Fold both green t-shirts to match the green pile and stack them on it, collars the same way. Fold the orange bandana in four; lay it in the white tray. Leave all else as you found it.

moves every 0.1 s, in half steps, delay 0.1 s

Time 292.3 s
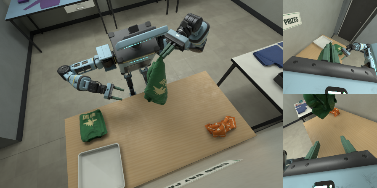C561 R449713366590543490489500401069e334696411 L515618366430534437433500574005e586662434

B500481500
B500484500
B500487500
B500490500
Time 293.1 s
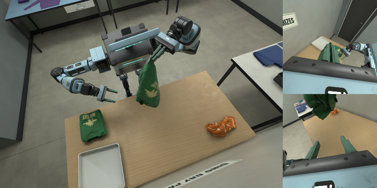C561 R440713363590542490489500401069e326696408 L506618363430534437433500574005e577662431

hold
hold
hold
hold
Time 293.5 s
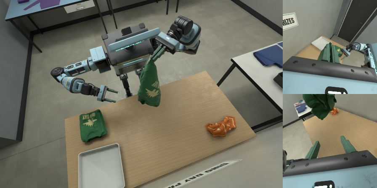C561 R441713363590543490489500401069e326696408 L506618363430534437433500574005e577662431

hold
hold
hold
hold
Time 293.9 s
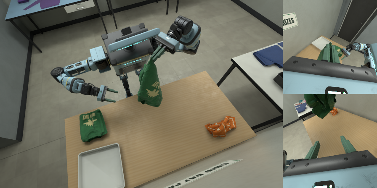C561 R441713363590543490489500401069e326696408 L507618363430534437433500574005e577662431

hold
hold
hold
hold
